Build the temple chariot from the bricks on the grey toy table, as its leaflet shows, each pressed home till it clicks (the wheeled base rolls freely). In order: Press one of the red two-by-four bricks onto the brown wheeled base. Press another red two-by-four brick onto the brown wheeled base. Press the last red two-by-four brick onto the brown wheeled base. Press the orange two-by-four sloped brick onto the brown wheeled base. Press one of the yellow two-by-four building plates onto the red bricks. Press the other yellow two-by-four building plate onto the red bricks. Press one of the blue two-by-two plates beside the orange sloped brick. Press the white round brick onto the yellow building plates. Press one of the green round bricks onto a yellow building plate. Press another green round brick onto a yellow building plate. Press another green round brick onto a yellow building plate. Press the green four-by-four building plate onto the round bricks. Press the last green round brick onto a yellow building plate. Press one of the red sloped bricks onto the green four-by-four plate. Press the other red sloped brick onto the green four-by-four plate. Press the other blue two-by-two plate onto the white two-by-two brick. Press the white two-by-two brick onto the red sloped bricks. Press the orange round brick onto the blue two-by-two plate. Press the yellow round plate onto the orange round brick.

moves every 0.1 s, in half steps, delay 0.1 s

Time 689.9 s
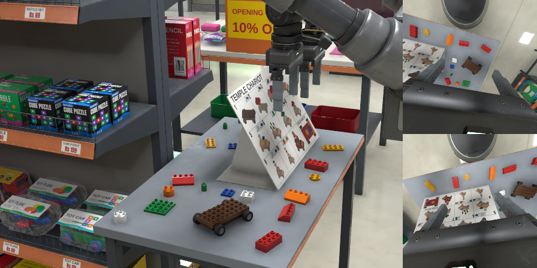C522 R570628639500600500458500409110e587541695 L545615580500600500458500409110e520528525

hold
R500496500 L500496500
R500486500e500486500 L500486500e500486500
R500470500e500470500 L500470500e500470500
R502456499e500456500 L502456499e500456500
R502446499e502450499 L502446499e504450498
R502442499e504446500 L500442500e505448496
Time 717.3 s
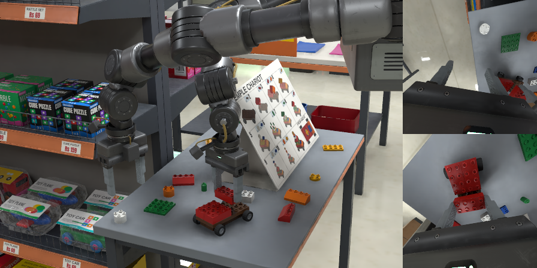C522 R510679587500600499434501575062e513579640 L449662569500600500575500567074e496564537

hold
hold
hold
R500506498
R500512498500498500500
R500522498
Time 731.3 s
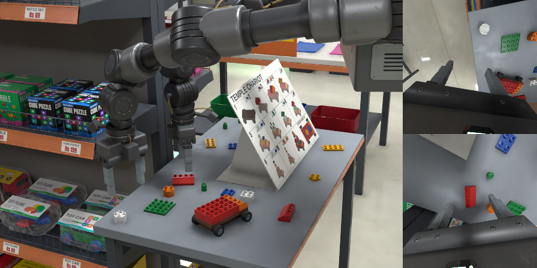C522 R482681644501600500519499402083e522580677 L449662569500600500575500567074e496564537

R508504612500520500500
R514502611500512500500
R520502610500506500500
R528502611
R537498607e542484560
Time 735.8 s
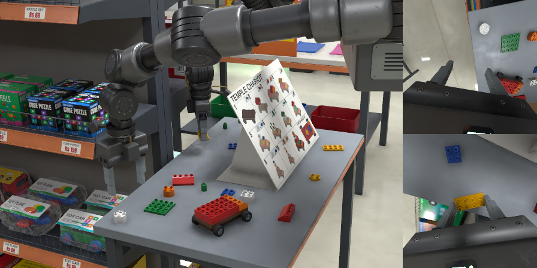C522 R493682693500600500513500401063e541575705 L449662569500600500575500567074e496564537

R456490392500484500500e443498436
R458490389500484500500e445500432
R466492388500484500500e450504431
R471490383500484500500
R479490382500484500500
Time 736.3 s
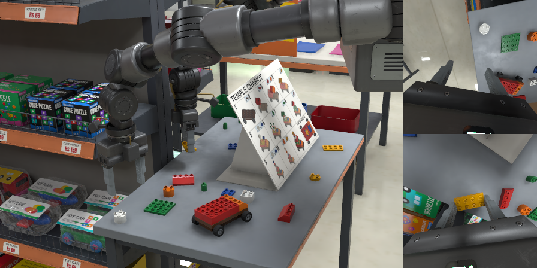C522 R483679666500600500527500404063e527576690 L449662569500600500575500567074e496564537

R488490385500484500500
R495492381500484500500
R503490382500484500500
R514492382500484500500e473500429
R522490383498484500500
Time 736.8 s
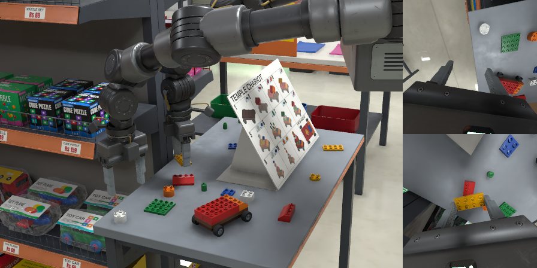C522 R480677636500600500540500408063e519577672 L449662569500600500575500567074e496564537

R529490388500484500500
R537492387500484500500
R543494388500484500500
R545494391500484500500
R545496389500482498500e493506420
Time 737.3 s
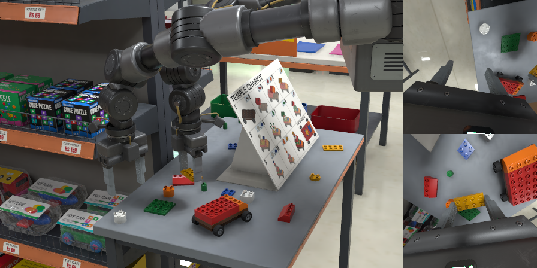C522 R488675608500600500552500415063e514578655 L449662569500600500575500567074e496564537

R545500391500484498500e494502412
R539506405500486500500
R534512420500486500500
R525518443498490500500
R514522463498492500500
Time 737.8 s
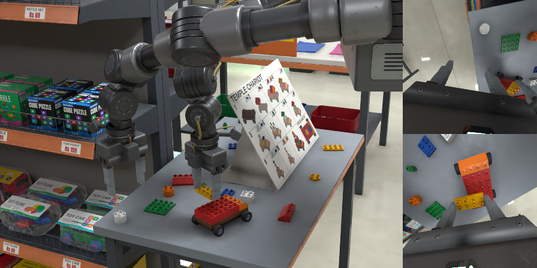C522 R498676583500600500563500423063e514580635 L449662569500600500575500567074e496564537

R508518485
hold
R500500500
hold
hold
hold
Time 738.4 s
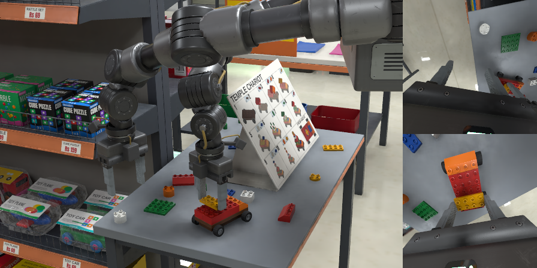C522 R500679578500600499566499425063e515583630 L449662569500600500575500567074e496564537

hold
R498504498
R497510496
R498512498
R500510500
R500508500
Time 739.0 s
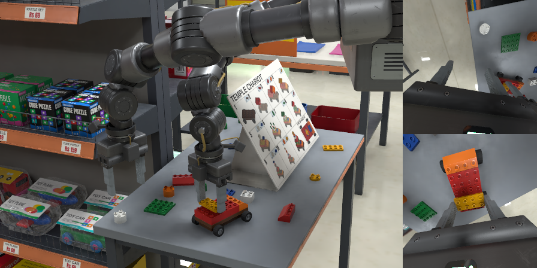C522 R500681577500600499566499425063e515584629 L449662569500600500575500567074e496564537

R502510500
R500518500
R500524500
R502526502
hold
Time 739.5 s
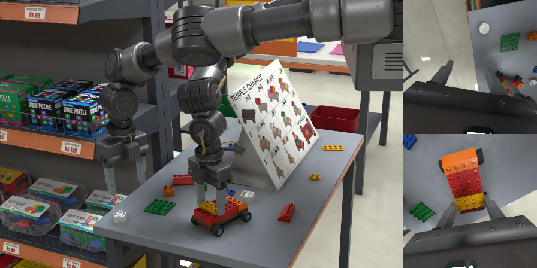C522 R500683577500600500566500425063e516585628 L450661569500600500575500567074e496564537

hold
R502510500
R502502502
R502500500
R500500500500500500512
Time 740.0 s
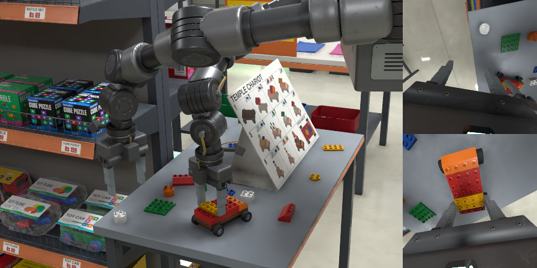C522 R500683577500600499566500425063e516585629 L449662569500600500575500567074e496564537

hold
R502498500
hold
R500498500
hold
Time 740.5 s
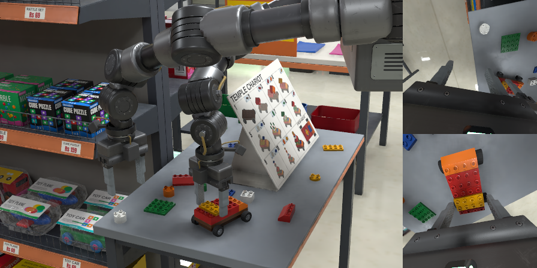C522 R500683577500600500566500425075e516585629 L449661569500600500575500567074e496564537

hold
hold
R502472502
R509446505500496500509
R534438521500488500500e480456540
R565450542502478500500e480452554
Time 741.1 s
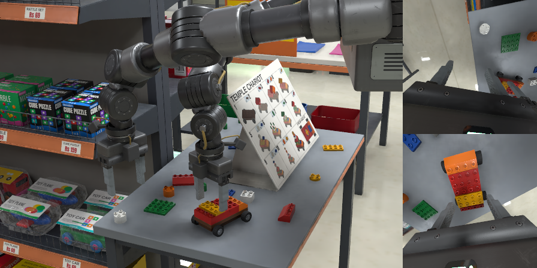C522 R500677578500600499567500425079e515583631 L449662569500600500575500567074e496564537

R590464558502472498500e488466563
R601476563500468498500e496482563
R603484564500468498500e497480555
R600488567500468500500e496474541
R598492571502468498500e500486540
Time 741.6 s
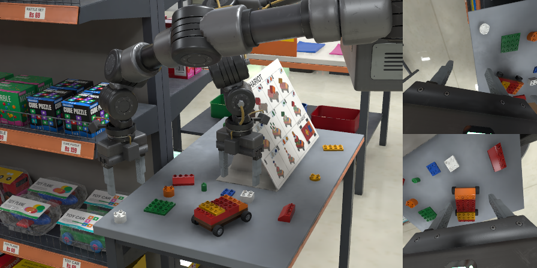C522 R521669591499600499582500443084e512575645 L449662569500600500575500567074e496564537

R595496576502466498500e506502548
R592502582502468498500e511514553
R589506587500468500500e515520556
R581510590500468500500
R576512593500468498500
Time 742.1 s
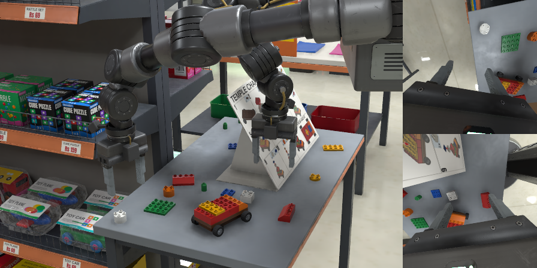C522 R544668610499600500595500468084e514575657 L449662569500600500575500567074e496564537

R572516598502470498500
R566520597502474500500e558544608
R564522599500482500500e581540625
R565520603
R563518601e634520655
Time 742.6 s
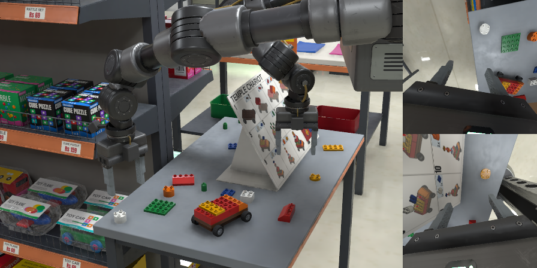C522 R562672634500600500600500491084e526584682 L449662569500600500575500567074e496564537

R564518599e674514663
R566518599e701490652
R569516602e716460636
R567512601500500500500e711440606
R566510599e692426577
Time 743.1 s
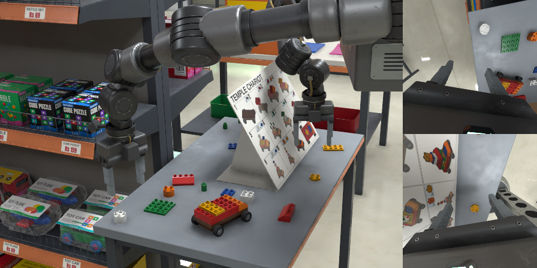C522 R578677660500600500600499491084e569584720 L449661569500600500575500567074e496564537

R566510599e662418549
R564512597
R556516586
R546522572
R532528548
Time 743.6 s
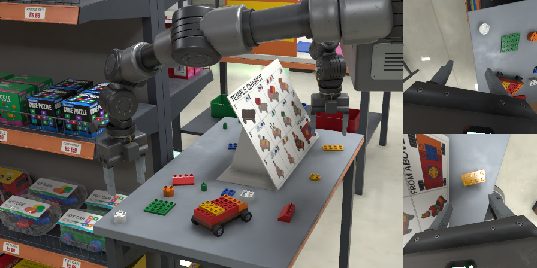C522 R595680684501600500600499491084e605566732 L450661569500600500575500567074e496564537

R521532529
R510522511
R503508504
hold
hold
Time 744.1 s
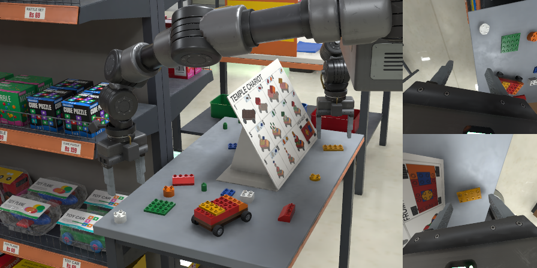C522 R599685691500600500600500491084e608565732 L449662569500600500575500567074e496564537

hold
R498526500
R498548500
R498552500500498500500
R500538500500498500460
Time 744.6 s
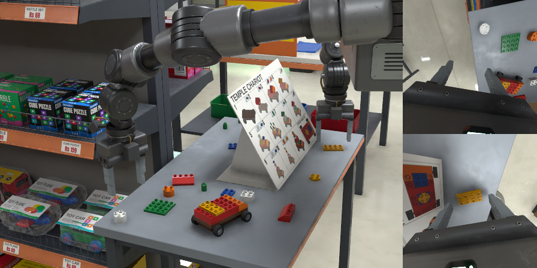C522 R599690692500600500600500491084e606569731 L449662569500600500575500567074e496564537

R500522500500500502460
R502510500502500500460
R502502500500500500460
R498502498500500500460
R500502500500500500490
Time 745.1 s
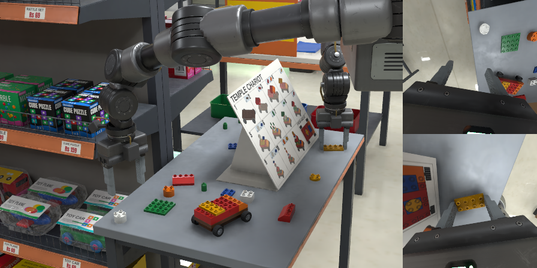C522 R599695692500600500600500492063e604573730 L449661569500600500575500567074e496564537

R500500500500500500490
R500500500500500500490
hold
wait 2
R500472498
R495446493
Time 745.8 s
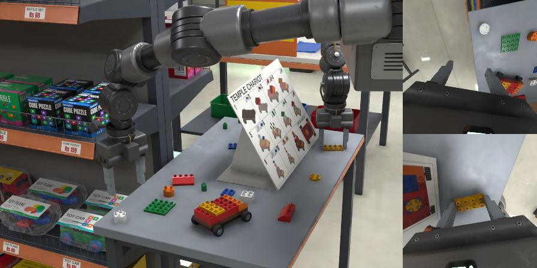C522 R599695692500600500600500492063e604573730 L449662569500600500575500567074e496564537

R478442463500504500500
R456458430500510500500
R440472404500514500500e435546488
R435482399500518500500e407562478
R433488395500518500500e379574465
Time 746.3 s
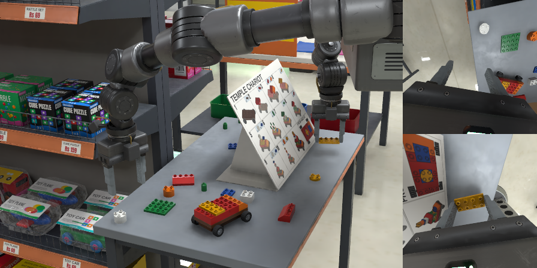C522 R592684680500600500599500486063e601572731 L450661569500600500575500567074e496564537

R435488397500520498500
R435488399500520500500
R433486399502520500500
R433488397502518500500
R429486400502518498500e320524351
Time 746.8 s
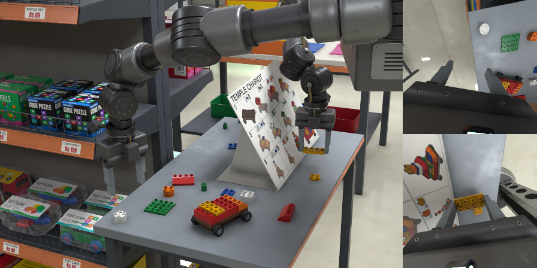C522 R576681654499600499595500470063e565590715 L449661569500600500575500567074e496564537

R432488402502520498500e346504350
R433486399502520500500e374496356
R435486399502520500500e395480363
R431486400500520500500e411464372
R426488404500520500500e433462395
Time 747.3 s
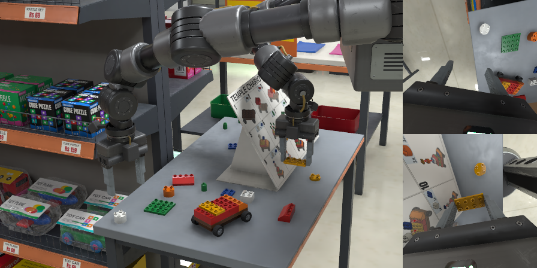C522 R559678629500600500589500455063e529591680 L449662569500600500575500567074e496564537

R422488407500520498500e454470414
R417488410500520500500e466474426
R415490414498520500500e473476435
R410492419498520500500
R405494426500518500500
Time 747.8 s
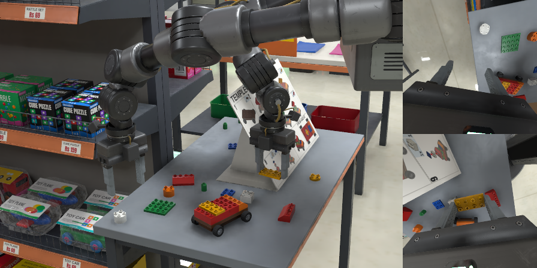C522 R539675606500600500580500440063e517583658 L449662569500600500575500567074e496564537

R400496429500518502500
R400498433500518502500
R410504442498518502500
R423512451498514500500
R446522466498508502500
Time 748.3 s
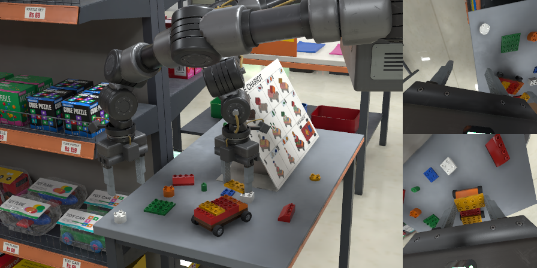C522 R515674588500600500569500428063e514580643 L449662569500600500575500567074e496564537

R466526479500504502500
R485518492
hold
hold
hold
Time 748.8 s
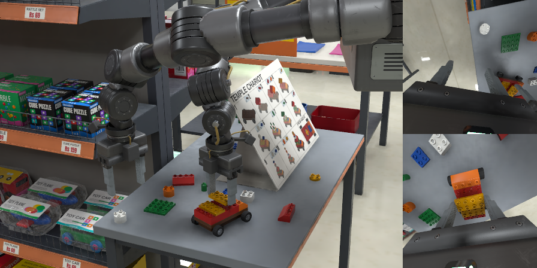C522 R506679583500600500566500425063e514582637 L449662569500600500575500567074e496564537

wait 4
R502500500
R502500502
hold
hold
hold
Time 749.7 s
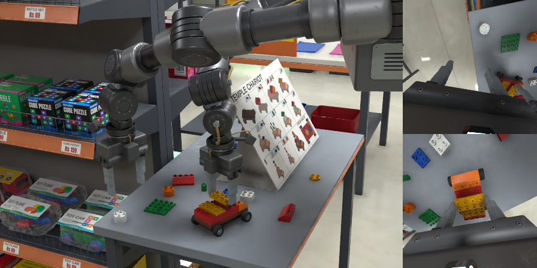C522 R507679584500600500566500425063e514582637 L449662569500600500575500567074e496564537

R502506500500502500500
R502512500
hold
R498506500
R496504499
R495504497
